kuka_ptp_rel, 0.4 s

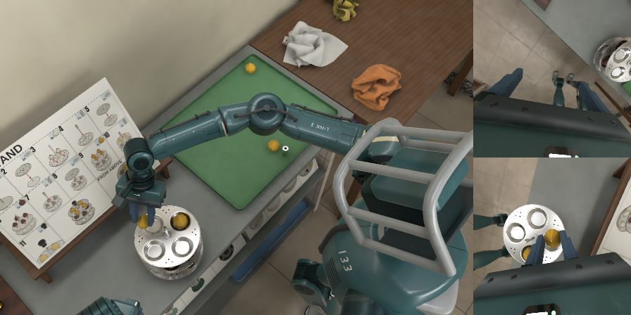R joints 99 4 -108 45 126 -73 -60, 601 11 198, -2 35 -94, 100 8 1, 31. L joints 112 52 -97 86 103 -101 35, 495 308 303, 0 0 -100, 0 -100 0, 110. Torso joints 399. Base. Camera 232 401 1292, 15 -49 -86, -96 -28 -1

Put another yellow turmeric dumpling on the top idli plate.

R: PTP_REL {A1 -0.98, A2 -1.73, A3 -1.54, A4 7.68, A5 -1.79, A6 6.19, A7 6.36}
R: GRIP(29.6)
L: PTP_REL {A1 0.06, A2 -0.02, A3 0.03, A4 -0.07, A5 0.03, A6 -0.08, A7 -0.03}
